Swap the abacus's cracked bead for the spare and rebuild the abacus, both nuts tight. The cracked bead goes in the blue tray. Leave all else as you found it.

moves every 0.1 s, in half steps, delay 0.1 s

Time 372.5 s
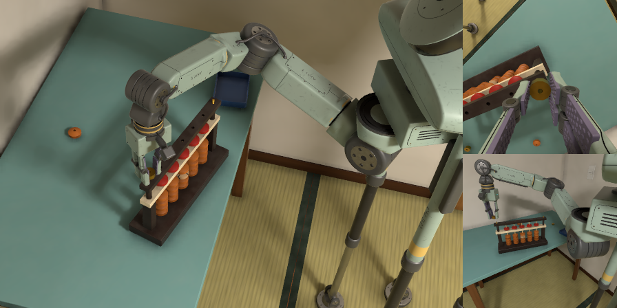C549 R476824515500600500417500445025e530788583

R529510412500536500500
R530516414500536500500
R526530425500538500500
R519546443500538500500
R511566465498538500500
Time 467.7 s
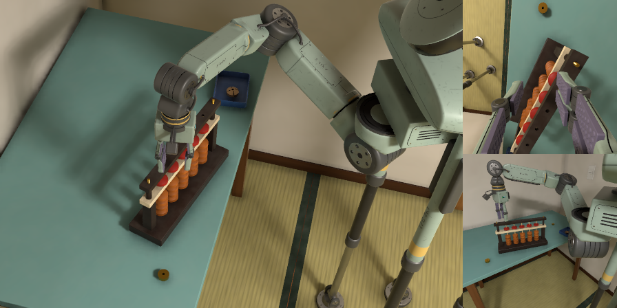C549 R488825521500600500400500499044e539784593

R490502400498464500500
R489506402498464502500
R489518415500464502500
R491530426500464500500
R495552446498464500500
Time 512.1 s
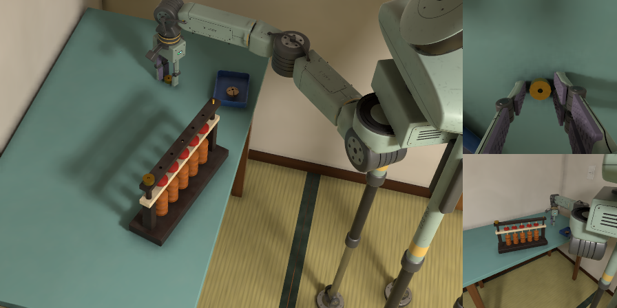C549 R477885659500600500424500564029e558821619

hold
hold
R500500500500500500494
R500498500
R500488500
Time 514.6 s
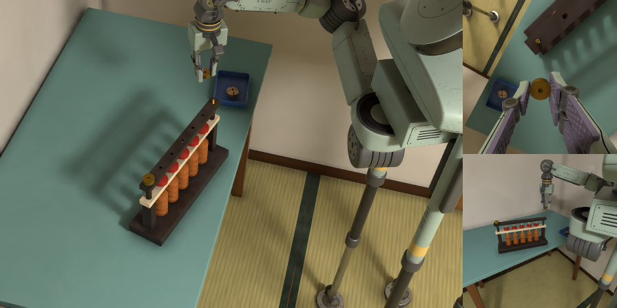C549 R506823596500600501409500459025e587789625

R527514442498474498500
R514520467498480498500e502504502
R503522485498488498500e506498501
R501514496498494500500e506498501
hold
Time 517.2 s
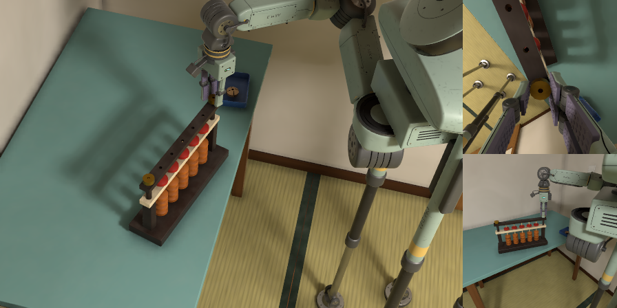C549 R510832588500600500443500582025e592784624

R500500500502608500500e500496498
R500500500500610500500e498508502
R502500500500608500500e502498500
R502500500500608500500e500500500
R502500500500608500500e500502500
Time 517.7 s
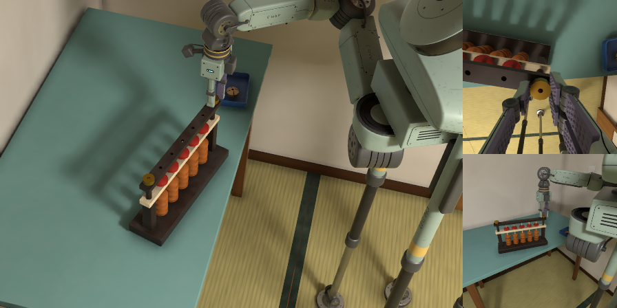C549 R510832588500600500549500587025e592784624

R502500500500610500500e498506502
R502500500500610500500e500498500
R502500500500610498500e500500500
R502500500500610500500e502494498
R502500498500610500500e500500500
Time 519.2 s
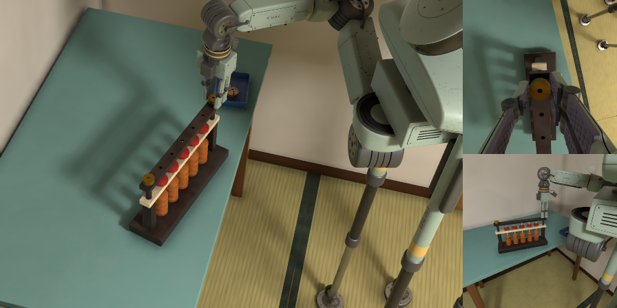C549 R510832588500600500595500467033e589790626

R498500500500390500500e496510503
R500500500500392500500e502498500
R500502500500390500500e500502500
R500500500500390500500e502498500
R500500500500390500500e500500500
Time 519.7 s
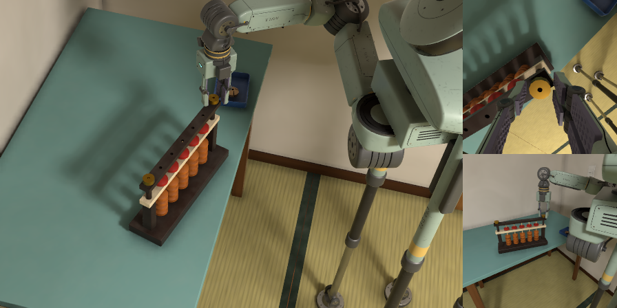C549 R510832588500600500576500565035e589791626

R500500500500392500500e496508503
R500500500500390500500e498502500
R500500500500392500500e500500500
R500500500500390500500e500496498
R500500500500390500500e500500500
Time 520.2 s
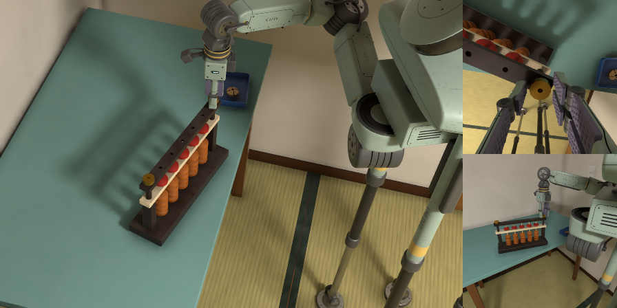C549 R510832588500600500484500599035e589792626

R500500500500392498500e502496500
R500500500500392498500e498500500
R500500500500390500500e502496500
R500500500500390500500e500502500
R500500500500390500500e502498500
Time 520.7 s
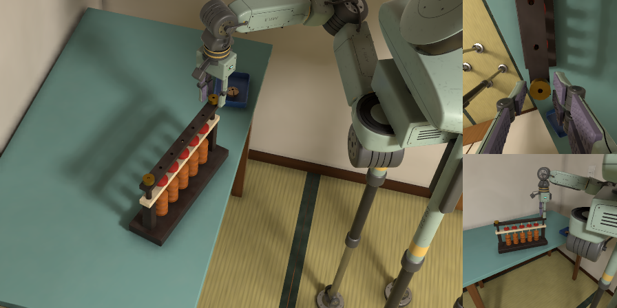C549 R510832588500600500407500538035e589791626

R500500500500390500500
R500500500500390500500e500500500
R500500500500390500500e500500500
R500498500500392500500e504490497
R500500500500392498500e500500500
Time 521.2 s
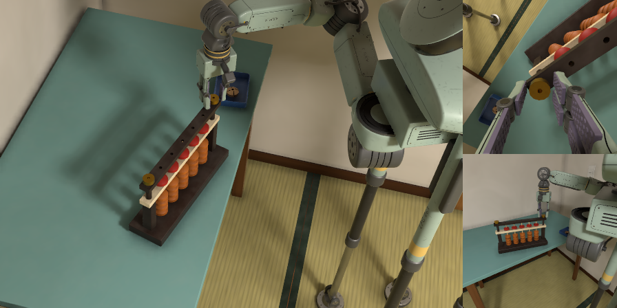C549 R510832588500600500420500440036e589792626

R500500500500390500500e502494498
R500500500500390500500e500504502
R500500500500390500500
R500502500500400500500
R500502500500436500500
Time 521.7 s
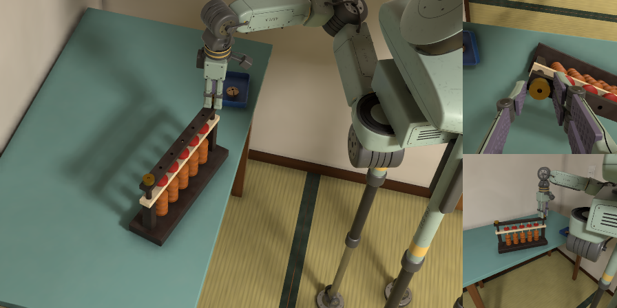C549 R510832588500600500509500400036e587796627

hold
hold
hold
R500500500500500500486
hold
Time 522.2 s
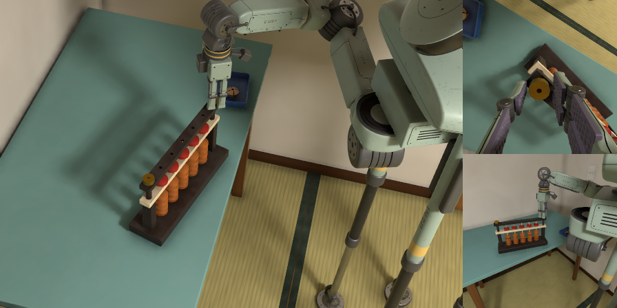C549 R510832588500600500528500404035e587797627

hold
hold
hold
hold
R500500498500500500494
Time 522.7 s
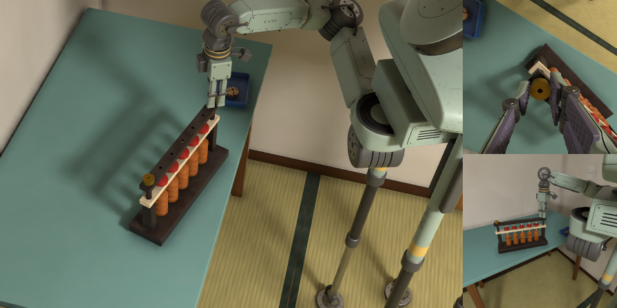C549 R510832588500600500528500404026e587797627

hold
R500500498500524500500
R500500498500568500500e511470494
R500500498500600500500
R500500498500608500500
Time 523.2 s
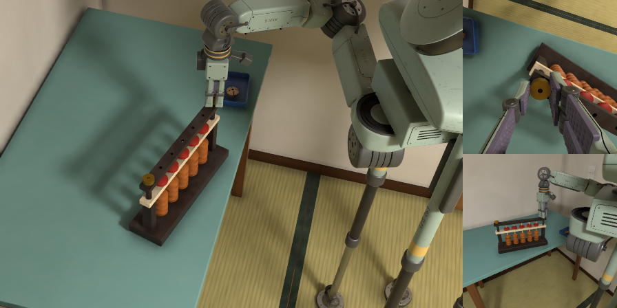C549 R510832588500600501486501401025e589792626

R500500498498610500500
R500500498500610500500e518454486
R500500498500608500500e512464487
R500500498500608500500e505486495
R500500498500608500500e496508503
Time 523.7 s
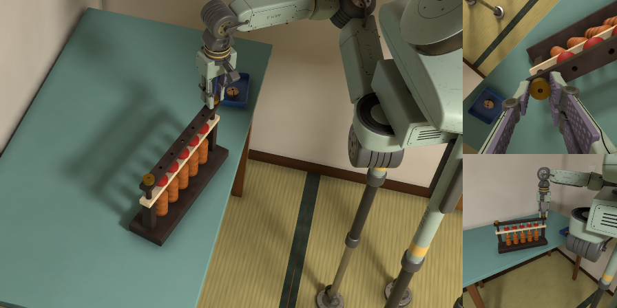C549 R510832588500600500408500461025e592783623

R500500498500610500500e500502502
R500500498500610500500e500502502
R500500498500608500500e504496499
R500500498500608500500e500502500
R500500500500610500500e502500500
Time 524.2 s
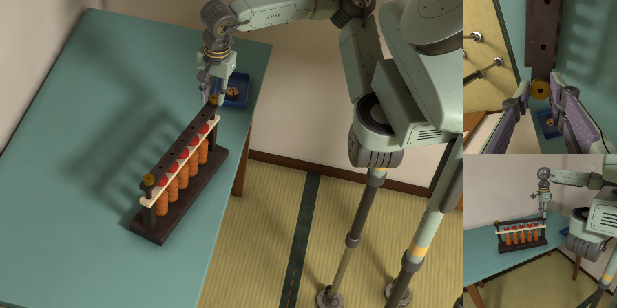C549 R510832588500600500418500558025e592784624

R500500500500612500500e499508504
R500500500500612502500e502498500
R500500500500608500500e500502500
R500500500500610500500e498506502
R500500500500608500500e498504502
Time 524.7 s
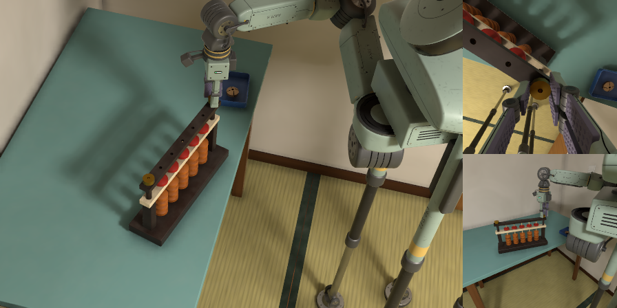C549 R510832588500600500508500600025e592785624

R500500500500608500500e500498500
R500500500500610500500e500498498
R502500500500608500500e502496498
R502500500500610500500e500498498
R502500500500610500500e496508503
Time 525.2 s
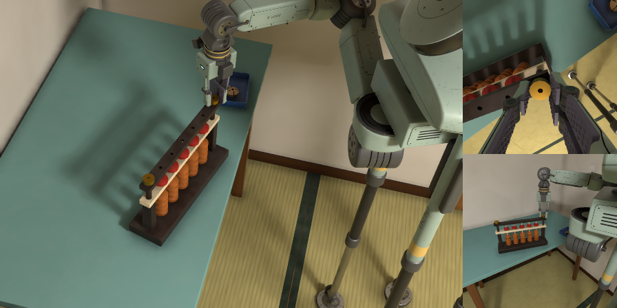C549 R510832588500600500589500545025e592784624

R502500500500610500500e500500500
R502500500500608500500e498502500
R502500498500610500500e502494498
R502500498500610500500e500500500
R502500498500586500500e498506502
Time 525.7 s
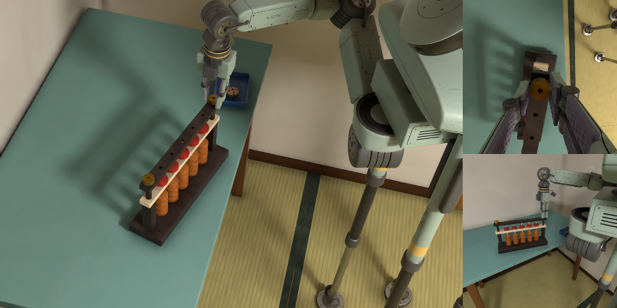C549 R510833588500600501585501447025e592784624

R502500498498542500500
hold
hold
R500500500500500500500
hold
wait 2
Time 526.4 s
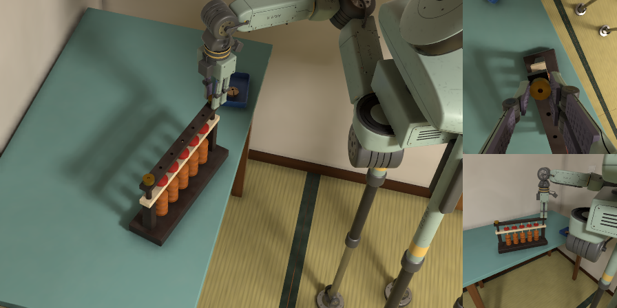C549 R510833588500600500573501432025e592785624

R502500498500454498510
R502500498500408498500
R502500498500392500500
R500500500500392500500e493524507
R500500500500394500500e495512503
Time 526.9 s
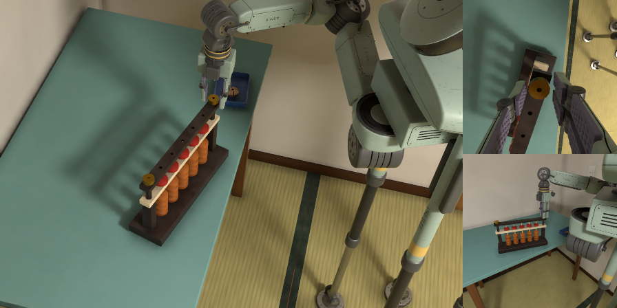C549 R510833588500600500600500500036e589791626

R500500500500394500500e496510503
R500500500500394500500e500500500
R500500500500392500500e500500500
R500500500500392500500e500496498
R500500500500394500500e500500500
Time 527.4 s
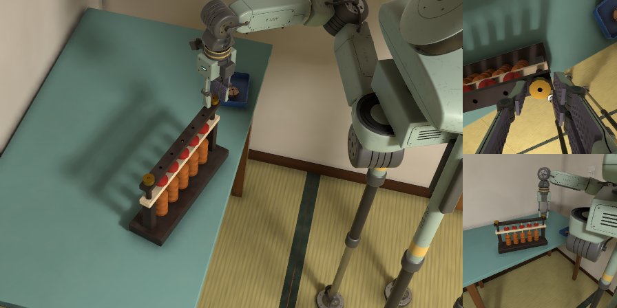C549 R510833588500600500555500584036e589792626

R500500500500392500500e502494498
R500500500500392500500
R500500500500394500500e500500500
R498500500500392500500e500500500
R500500500500392500500e502492498
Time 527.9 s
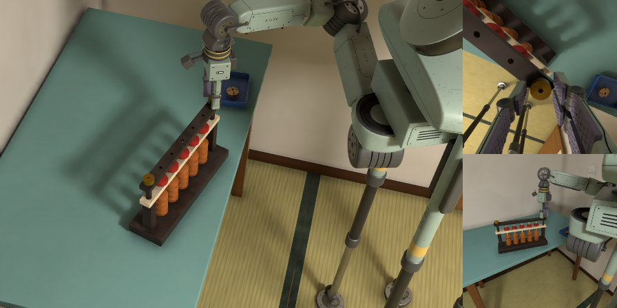C549 R510832588500600500458500591036e589792626

R500500500500392500500e498502500
R500500500500390500500e502492498
R500500500500394500500e500500500
R500500500500394500500e500500500
R500500500500392500500e498504500
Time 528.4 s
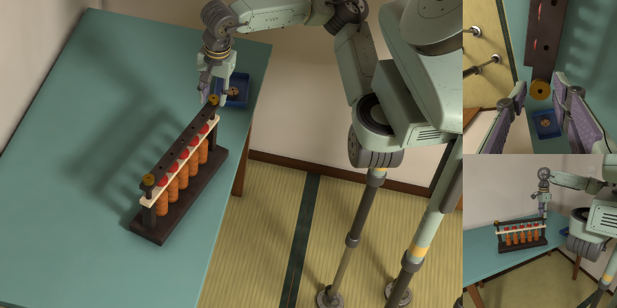C549 R510832588500600500401500513036e589792626

R500500500500394500500e500500500
R500500500500392500500e500500500
R500500500500392500500e500494498
R500500500500392500500e500500500
R500500502500394500500e496506501
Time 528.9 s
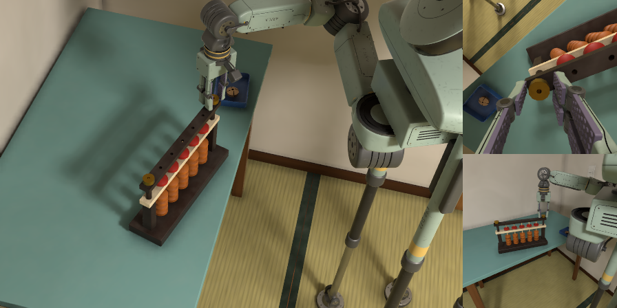C549 R510832588500600500436500423036e589792626

R500500500500400500500e500496498
R500500500500438500500
hold
hold
R500500500500500500500
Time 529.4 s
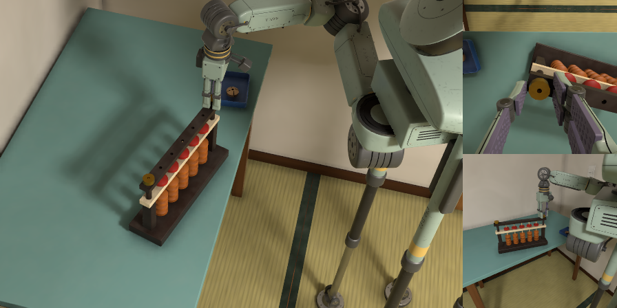C549 R510832588500600500479500402036e589792626

hold
R500500500500500500486
hold
hold
hold
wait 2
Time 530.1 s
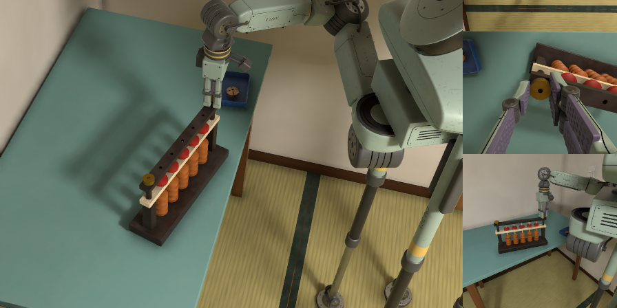C549 R510833588500600500479500402026e589792626

R500500498500508500494
R500500498500544500500
R500500498500584500500e512462489
R500500498500604500500
R500500498500608500500e508474490
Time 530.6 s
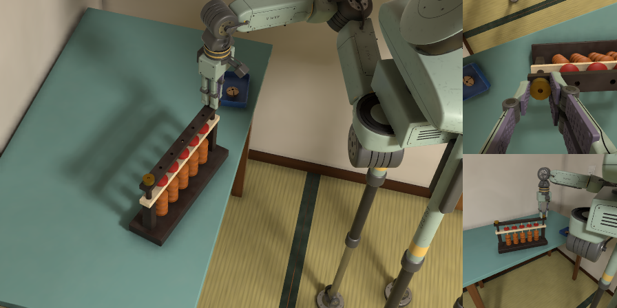C549 R510833588500600500432500427025e591785624

R500500498500606500500e503490495
R500500498500606500500e500498500
R500500498500610500500e500498500
R500500498500608500500e496508503
R500500498500606500500e500500500
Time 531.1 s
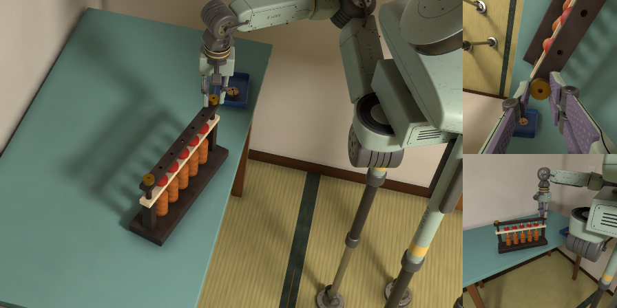C549 R510833588500600500402500518025e592784624

R500500498500608500500e498502500
R500500500500606500500e502496498
R500500500500608500500e500502500
R500500500500608500500e502496500
R500500500500608500500e500502502
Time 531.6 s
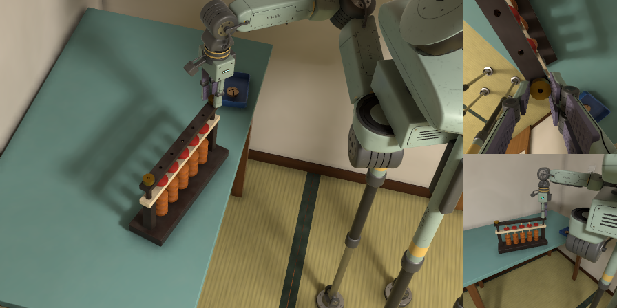C549 R510833588500600500464500593025e592784624

R500500500500606500500e500502502
R500500500500608500500e500506502
R502500500500610500500e502498500
R502500500500608500500e500502500
R502500500500610500500e504496499
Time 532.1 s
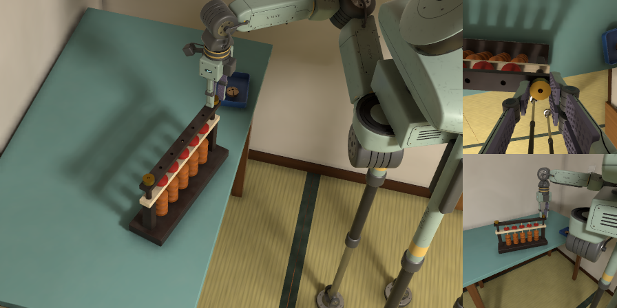C549 R510833588500600500560500580025e592784624

R502500500500606500500e500500500
R502500500500606500500e498506502
R502500500500610500500e500502500
R502500498500608500500e500502500
R502500498500606500500e500498500
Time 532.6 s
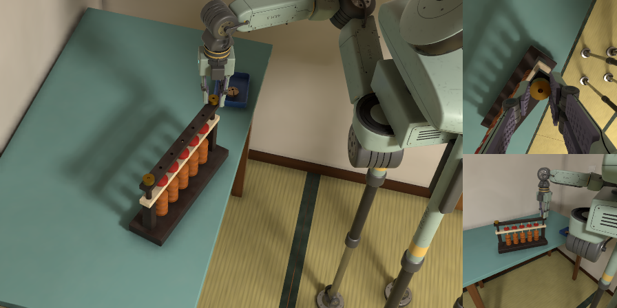C549 R510833588500600500600500492025e592785624

R502500498500606500500e500500500
R502500498500600500500e500500500
R502500498498562500500
R502500498498522500500
R502500498500504500500
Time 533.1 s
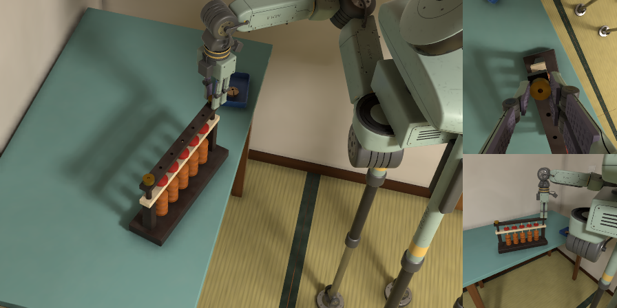C549 R510833588500600500572500431025e592784624

hold
R500500500500500500500
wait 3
R500500498500452500510
R502500498500408500500
R502500498500390500500
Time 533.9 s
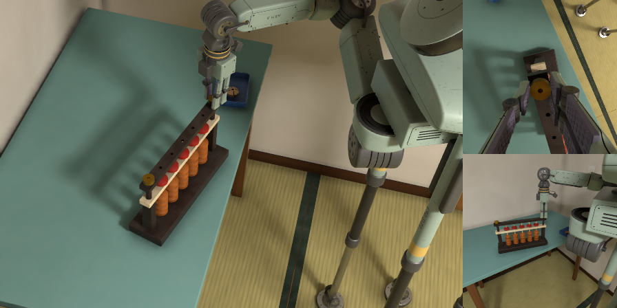C549 R510833588500600500586500449027e591787625

R500500498500392500500
R500500500500392500500e493516504
R500500500500390500500e498504500
R500500500500390500500e502492498
R500500500500388500500
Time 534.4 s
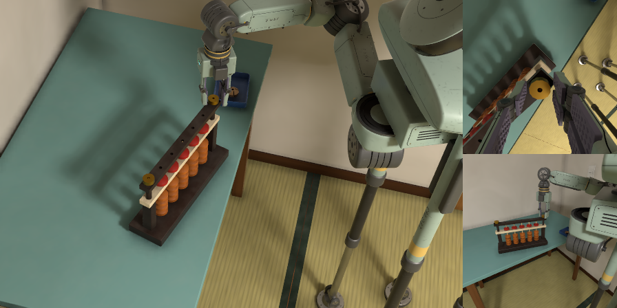C549 R510833588500600500588500547035e589791626

R500500502500392500500e500500500
R500500500500390500500
R500500500500390500500e502492498
R500500498500388500500
R500500500500392500500e502492498
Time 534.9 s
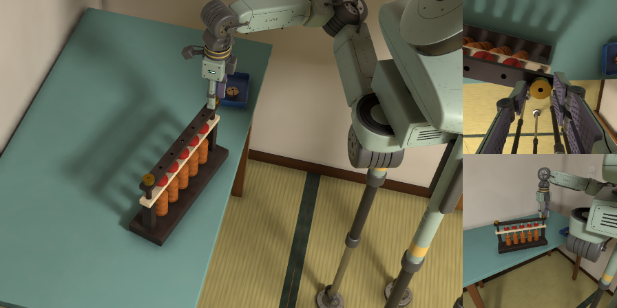C549 R510833588500600500505500600035e589793626

R500500500500392500500e500500500
R500500500500390500500e502492498
R500500500500388500500e498502500
R500500502500390500500e502496500
R500500500500392500500e498504500
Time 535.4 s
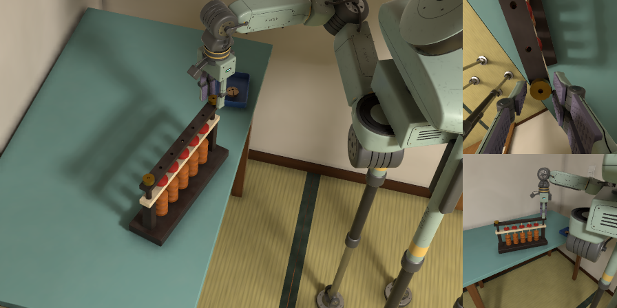C549 R510833588500600500417500555035e589792626

R500500500500392500500e498504500
R500500500500390500500e498504500
R500500500500390500500e502492498
R500500500500392500500e500498500
R500500500500392500500e500498500
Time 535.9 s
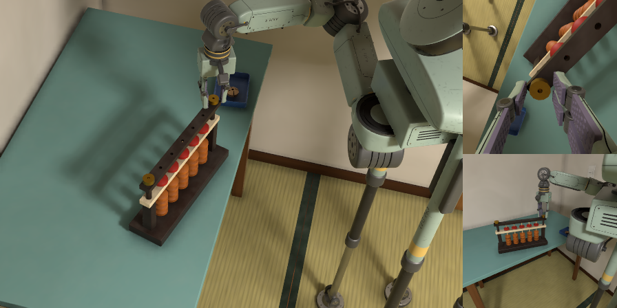C549 R510833588500600500410500457035e589792626

R500500500500392500500e500500500
R500500500500390500500e502496498
R500500500500392500500e500500500
R500500500500390500500
R500500500500398500500
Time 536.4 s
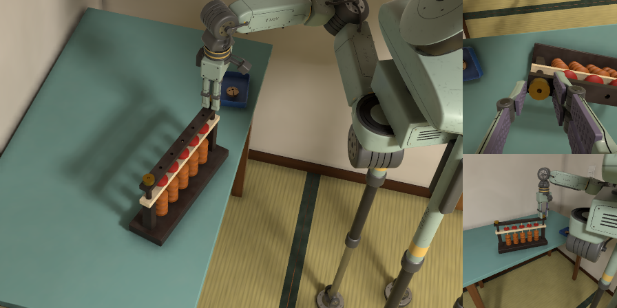C549 R510833588500600500489500401035e589793627

R500502500500434500500
hold
hold
hold
R500500500500500500486
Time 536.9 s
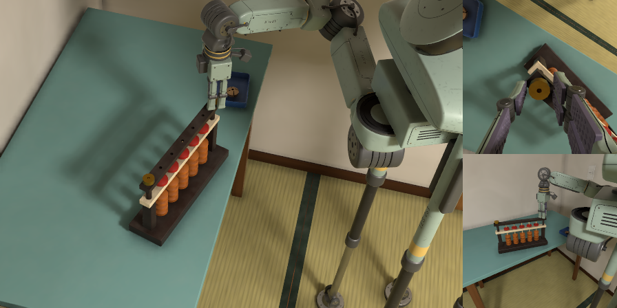C549 R510833588500600500528500404035e587797627

hold
hold
hold
hold
hold
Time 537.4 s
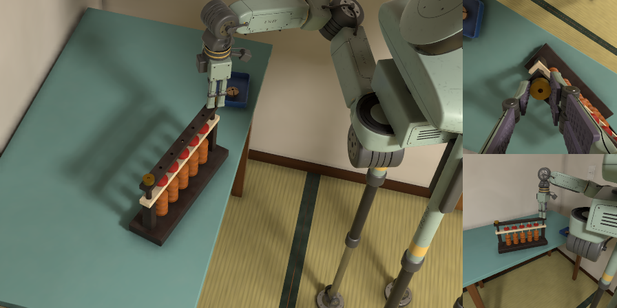C549 R510833588500600500528500404026e587797627

R500500498500524498494e503482495
R502500498500568498500
R502500498500600500500
R500500498500608500500
R500500498500610500500
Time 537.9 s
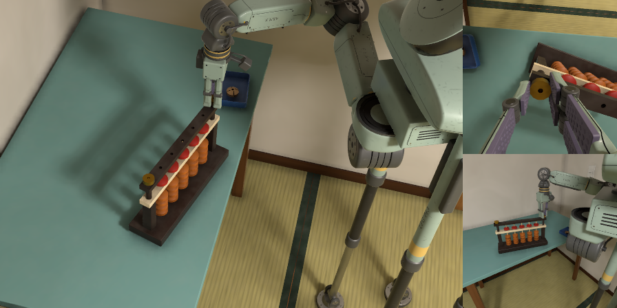C549 R510833588500600500466500406025e590790626

R500500498500610500500
R500500498500608500500e507480493
R500500498500608500500e503488495
R500500498500608500500e500500500
R500500498500610500500e502494498
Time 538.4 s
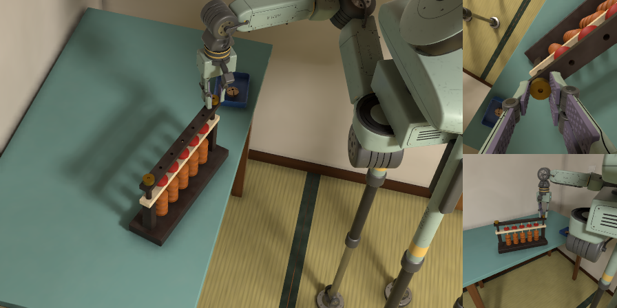C549 R510833588500600500402500481025e592785624

R500500498500608500500e498500500
R500500498500612500500e502494498
R500500498500612500500e498502500
R500500500500608500500e498506502
R500500500500606500500e500504502
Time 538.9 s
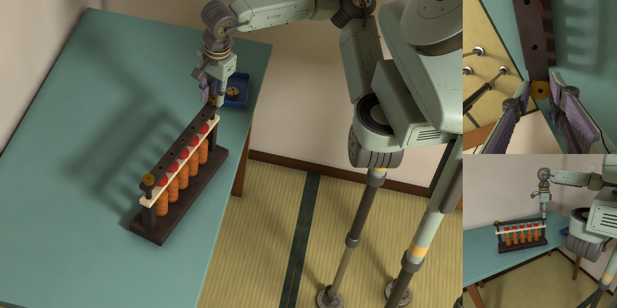C549 R510833588500600500433500574025e592784624

R500500500500608500500e500500500
R500500500500608500500e502498500
R500500500500608500500e502496500
R500500500500610500500e502498500
R500500500500608500500e498508502
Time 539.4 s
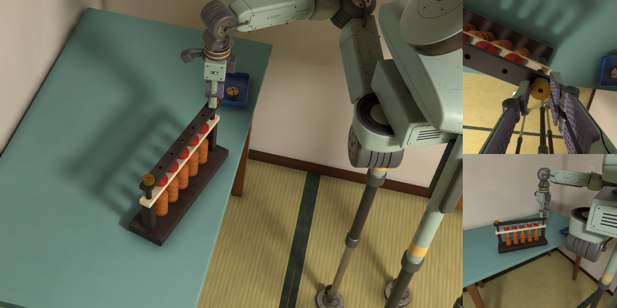C549 R510833588500600500528500596025e592784624

R500500500500610500500e502500500
R502500500500610500500e500502502
R502500500500610500500e502500502
R502500500500610500500e498506502
R502500500500608500500e500498498
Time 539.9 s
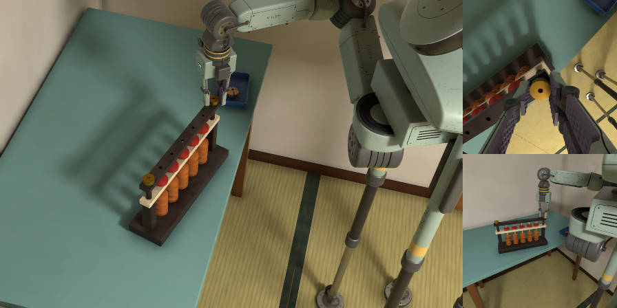C549 R510833588500600500597500526025e592784624

R502500500500610500500e500502500
R502500500500610500500e502494498
R502500498500612500500e500500500
R502500498500584500500
R502500498500542500500
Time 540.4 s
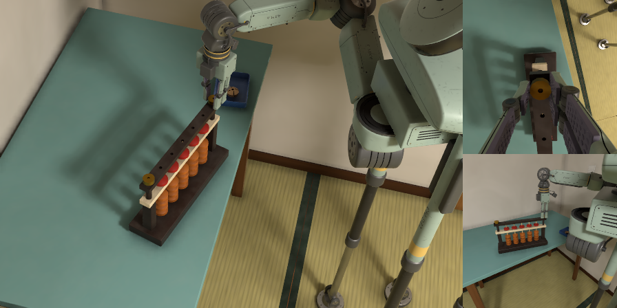C549 R510833588500600501580500440025e592784624

hold
Re499508504
hold
hold
hold
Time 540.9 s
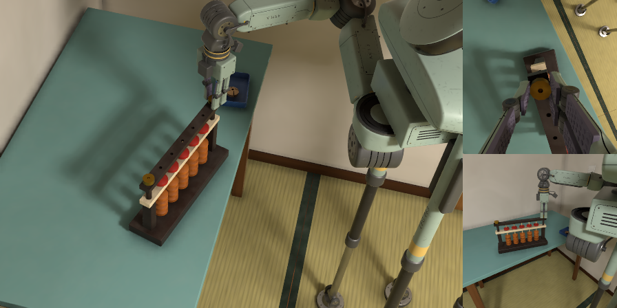C549 R510833588500600501573500432025e592784624

R500500500500500500500
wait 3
R502500498500454500510
R502500498500410500500
R500500498498392500500
R500500500500390500500
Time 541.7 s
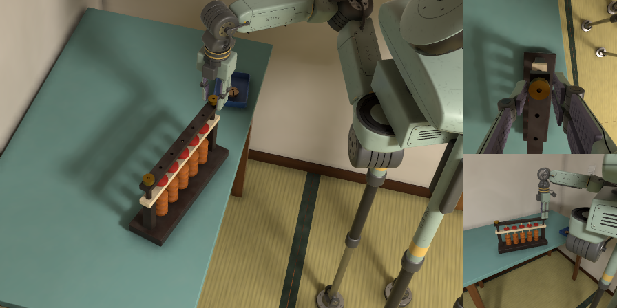C549 R510833588500600500598500479035e590790626

R500500500500394500500e495512503
R500500500500394500500
R500500500500392500500e500500500
R500502500500392500500e500500500
R500500500500392500500e504490497
